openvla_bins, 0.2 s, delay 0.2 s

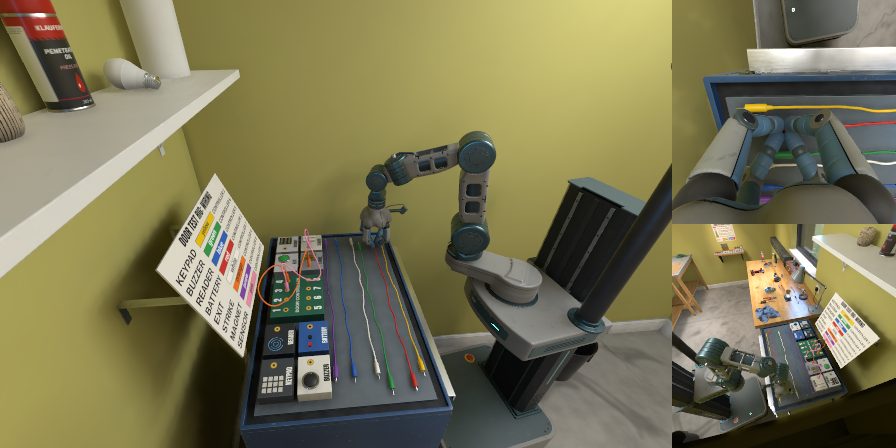R 140 69 1123, 2 83 56, -66 43 -62, 6, tips 0 -13 156, 13 0 156, 0 12 156, -12 0 156. Base. Camera 1676, -1 -83 -55

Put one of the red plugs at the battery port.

126 119 119 130 128 138 0 128 128 128 128 128 128 128 128 128 128 128 128 128 128 128
